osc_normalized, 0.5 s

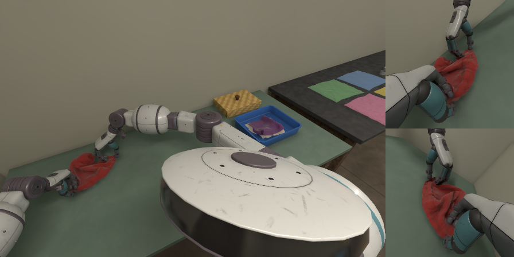R 917 175 20, 1 1 -100, 27 96 1, 34, tips 21 31 153, 30 86 154, 6 86 154. L 817 385 20, 2 -1 -100, -91 41 -2, 17, tips 22 -40 152, 30 -77 154, 6 -78 154. Base. Camera 83 150 773, 64 -40 -65, -57 -82 -5

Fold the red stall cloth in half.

[0.002, 0.001, 0.000, 0.000, 0.000, 0.000, 0.76, -0.002, 0.033, 0.001, 0.000, -0.035, 0.000, 0.000, -0.033, 0.000, 0.000, 0.000, 0.000, 0.000, 0.000, 0.000, 1.00, 0.015, -0.149, -0.043, -0.003, 0.094, -0.032, 0.000, 0.048, -0.019, 0.000, 0.000, 0.000]
